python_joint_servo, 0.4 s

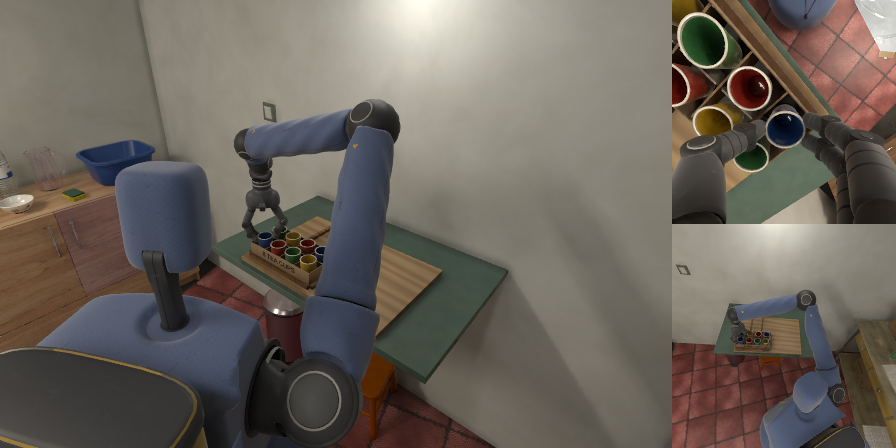R joints 129 3 -117 92 -64 38 70, 735 143 106, 0 0 -100, -31 95 0, 44, tips 0 -34 176, 15 33 178, -15 33 178. Torso joints 523. Camera -330 -344 803, 85 19 -49, 23 -97 2
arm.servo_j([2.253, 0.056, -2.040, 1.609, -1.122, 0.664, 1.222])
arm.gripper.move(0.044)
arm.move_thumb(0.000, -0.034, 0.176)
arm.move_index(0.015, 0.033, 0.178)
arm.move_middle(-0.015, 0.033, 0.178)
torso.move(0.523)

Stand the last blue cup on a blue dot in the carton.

arm.servo_j([2.247, 0.058, -2.039, 1.614, -1.119, 0.654, 1.226])
arm.gripper.move(0.040)
arm.move_thumb(0.000, -0.033, 0.176)
arm.move_index(0.015, 0.032, 0.178)
arm.move_middle(-0.015, 0.032, 0.178)
